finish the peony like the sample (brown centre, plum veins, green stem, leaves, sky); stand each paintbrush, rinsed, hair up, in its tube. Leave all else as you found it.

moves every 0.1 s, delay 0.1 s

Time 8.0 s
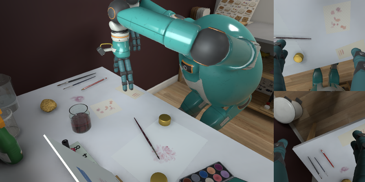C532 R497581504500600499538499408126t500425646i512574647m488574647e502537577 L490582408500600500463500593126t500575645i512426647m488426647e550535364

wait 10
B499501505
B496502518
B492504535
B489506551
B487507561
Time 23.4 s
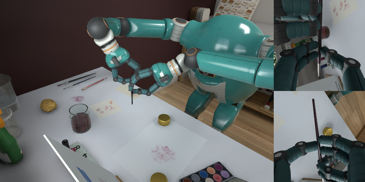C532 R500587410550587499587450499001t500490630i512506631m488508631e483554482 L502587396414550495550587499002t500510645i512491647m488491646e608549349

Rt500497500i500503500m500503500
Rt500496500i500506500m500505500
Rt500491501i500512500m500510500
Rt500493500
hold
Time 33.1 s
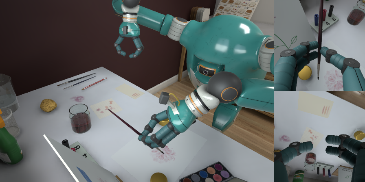C532 R494575444495599487592500462022t500480630i512519630m488519631e483539522 L513592339429570499498500600002t500510645i512491647m488491646e628563342

L530530474500496488500
L523527480499497490500
L516520487499498494500
L508511494500499497500
hold
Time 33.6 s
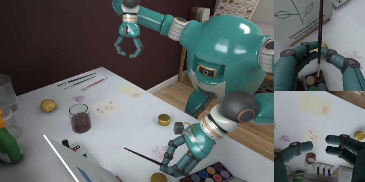C532 R494575444495599487592500462022t500480630i512519630m488519631e483539522 L526605328441581495493501600002t500510645i512491647m488491646e634564341

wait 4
L499500500
hold
hold
hold
L502508499
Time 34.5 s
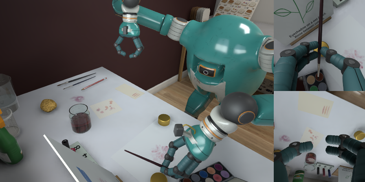C532 R494575444495599487592500462022t500480630i512519630m488519631e483539522 L526606328442581495493501600002t500510645i512491647m488491646e634564341

L503516497
L502516497500500501500
L499509499
L498504500
hold
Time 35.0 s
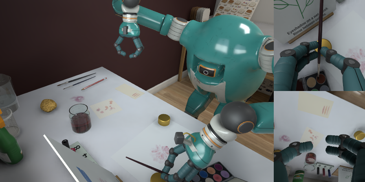C532 R494575444495599487592500462022t500480630i512519630m488519631e483539522 L526611327441581495493501600002t500510645i512491647m488491646e635567341

Li500512494m500510496
hold
L500500502
L499500507
L498500510
L499500501
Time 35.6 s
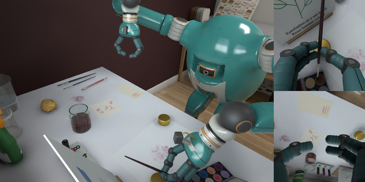C532 R494575444495599487592500462022t500480630i512519630m488519631e483539522 L526612328441581495493501600002t500510645i512491646m488491646e635567341

L500500492
L499500497
L498500507
L499500502
L500500492
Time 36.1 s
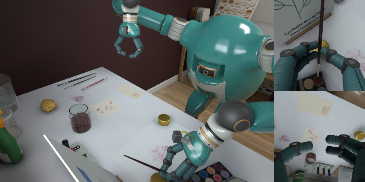C532 R494575444495599487592500462022t500480630i512519630m488519631e483539522 L526612329441581495493501600002t500510645i512491646m488491646e635567341

L499500497
L498500508
L499500505
L500499495
L502495493e501495500
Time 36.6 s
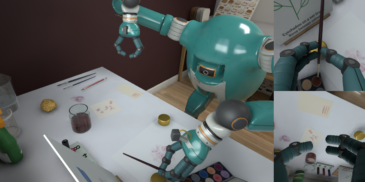C532 R494575444495599487592500462022t500480630i512519630m488519631e483539522 L525612329441581495493501600002t500510645i512491646m488491646e634567341

L501491500e502492500
L494489517
L487491533500500499500
L482494541
L482499542
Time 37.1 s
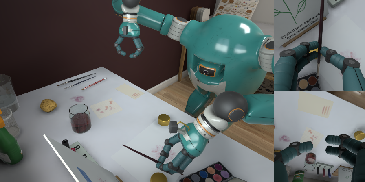C532 R494575444495599487592500462022t500480630i512519630m488519631e483539522 L523607335441581495493501600002t500510645i512491646m488491646e632564342

L483505540
L484510536
L488512526
L493510516
L497506507
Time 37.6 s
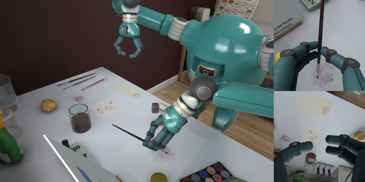C532 R494575444495599487592500462022t500480630i512519630m488519631e483539522 L514610354442581494492501600002t500510645i512491646m488491646e622567343

hold
L500500500
hold
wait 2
L500502500501499500500
L500504501
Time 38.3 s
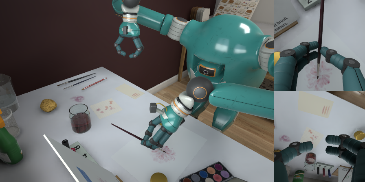C532 R494575444495599487592500462022t500480630i512519630m488519631e483539522 L514612356442581495492501600002t500510645i512491646m488491646e621568343

L498506501
L497506500
hold
hold
L500500500
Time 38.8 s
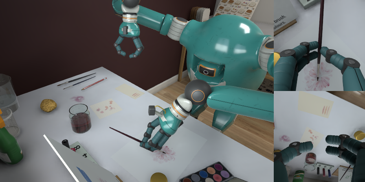C532 R494575444495599487592500462022t500480630i512519630m488519631e483539522 L513614356442581495492500600002t500510645i512491646m488491646e621569344

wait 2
L499501500
L498501501
L495501503
L493499505
L496497504
L501495501
